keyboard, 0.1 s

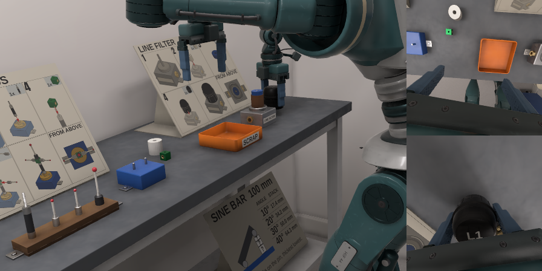R 195 383 1554, 0 100 0, 50 0 -87, 70. L -14 214 1228, 0 100 0, 73 0 69, 110. Base. Camera 428, -2 30 95, 100 8 0

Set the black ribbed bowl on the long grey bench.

R> f4 s1 x16
